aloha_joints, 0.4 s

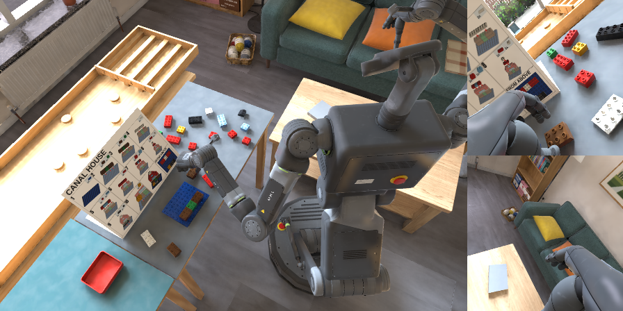R joints 100 47 -65 114 -106 101 -119, 452 -182 422, 0 0 -100, 100 0 0, 96, tips 15 -12 123, 21 106 124, 4 106 125, -13 107 122, -28 104 102. L joints -32 20 55 117 25 -72 24, 164 606 52, 0 0 -100, -53 -85 0, 43, tips 15 -18 124, 23 -76 125, 6 -76 125, -10 -40 66, -21 -39 59. Torso joints 314. Base. Camera -509 416 1207, 53 1 -85, -5 -100 -4
[-0.566, 0.353, 0.966, 2.044, 0.441, -1.264, 0.427, 0.45, 0.015, -0.018, 0.124, 0.023, -0.076, 0.125, 0.006, -0.076, 0.125, -0.010, -0.040, 0.066, -0.021, -0.039, 0.059, 1.752, 0.819, -1.132, 1.984, -1.848, 1.757, -2.074, 1.00, 0.015, -0.012, 0.123, 0.021, 0.106, 0.124, 0.004, 0.106, 0.125, -0.013, 0.107, 0.122, -0.028, 0.104, 0.102, 0.314, 0.000, 0.000, 0.000]

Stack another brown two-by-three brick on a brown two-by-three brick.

[-0.559, 0.336, 0.945, 2.008, 0.424, -1.219, 0.416, 0.45, 0.015, -0.017, 0.124, 0.023, -0.077, 0.125, 0.006, -0.077, 0.125, -0.010, -0.041, 0.065, -0.022, -0.039, 0.059, 1.751, 0.819, -1.132, 1.984, -1.848, 1.757, -2.074, 1.00, 0.015, -0.012, 0.123, 0.021, 0.106, 0.124, 0.004, 0.106, 0.125, -0.013, 0.107, 0.122, -0.028, 0.104, 0.102, 0.314, 0.000, 0.000, 0.000]
